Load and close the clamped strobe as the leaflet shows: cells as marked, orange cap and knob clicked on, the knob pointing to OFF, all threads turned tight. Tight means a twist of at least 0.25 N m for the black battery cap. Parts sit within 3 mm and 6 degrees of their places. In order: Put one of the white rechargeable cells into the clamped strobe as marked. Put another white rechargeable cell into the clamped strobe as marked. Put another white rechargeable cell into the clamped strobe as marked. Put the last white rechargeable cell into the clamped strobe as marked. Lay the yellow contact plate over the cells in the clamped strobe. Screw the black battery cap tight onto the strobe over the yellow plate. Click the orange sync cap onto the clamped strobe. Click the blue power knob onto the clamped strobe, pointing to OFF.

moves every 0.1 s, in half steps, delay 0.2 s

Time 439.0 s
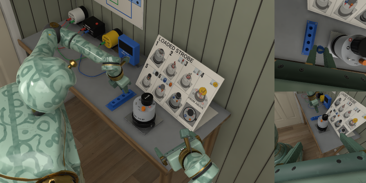C546 R532710402475553581585473544110e515722305 L490757505524595523568501426021e417691526

L543492440500508500500
L528512461
L513524481500502500500
L504520492
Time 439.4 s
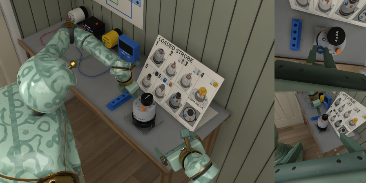C546 R532710402475553581585473544110e516722305 L500753491524595522563501423021e432691523

hold
hold
hold
L498504500
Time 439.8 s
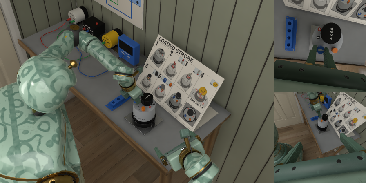C546 R532710402475553581585473544110e515722305 L501756489524595522563501422021e433692523

L498510500
L498512502
L498512500
L498512500
L500512500
